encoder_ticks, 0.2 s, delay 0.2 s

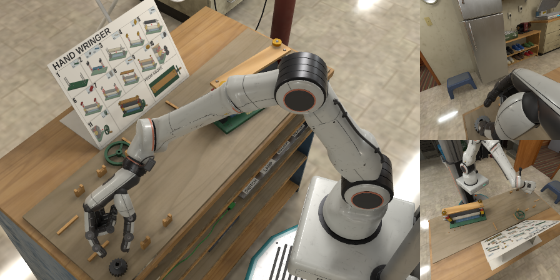R joints -9 29 103 60 59 -75, 608 319 76, -36 61 -71, 86 51 0, 17, tips 22 39 177, 31 93 179, 1 61 105, -16 57 94, -31 55 85. Torso joints 410. Camera 212 754 1172, 20 -59 -78, -94 -33 1
1948,2375,3219,2733,2716,1190,17,22,39,177,31,93,179,1,61,105,-16,57,94,-31,55,85,410

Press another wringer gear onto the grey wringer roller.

1922,2389,3243,2789,2684,1155,16,22,39,176,29,94,178,1,62,105,-16,57,94,-30,55,85,410
